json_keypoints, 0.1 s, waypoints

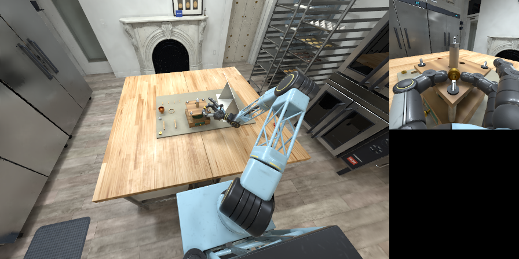R 797 -76 1074, 69 72 1, 72 -69 -1, 25, tips 0 -25 158, 30 97 175, 0 23 160, -30 103 173. Base. Camera 15 186 1791, 62 -14 -77, -22 -98 0
{"arm": {"points": [714.0, -162.4, 1073.5, 781.0, -60.3, 1074.2, 813.5, -91.7, 1074.0], "thumb": [0.0, -25.4, 157.7], "index": [30.3, 96.6, 175.3], "middle": [0.0, 23.1, 160.0], "ring": [-30.3, 102.8, 173.3]}, "base": [0.0, 0.0, 0.000]}

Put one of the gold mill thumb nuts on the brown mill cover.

{"arm": {"points": [713.5, -161.8, 1074.2, 774.4, -53.6, 1073.3, 820.0, -98.0, 1073.0], "thumb": [0.0, -35.6, 158.7], "index": [30.3, 120.5, 160.4], "middle": [0.0, 30.3, 160.0], "ring": [-30.3, 121.5, 159.8]}}
